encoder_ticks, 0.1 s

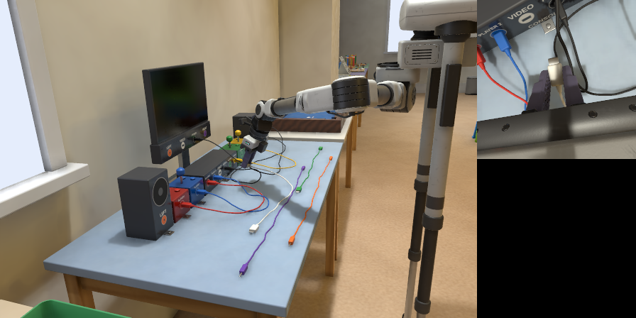R joints -75 99 100 118 -79 -55 -35, 743 107 82, 41 -10 -91, -22 -98 1, 19. Torso joints 593. Base. Camera 301 1341 500, 34 -89 -29, -94 -34 -6
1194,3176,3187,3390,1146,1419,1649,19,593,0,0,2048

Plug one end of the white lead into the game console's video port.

1248,3156,3217,3317,1200,1412,1554,0,593,0,0,2048
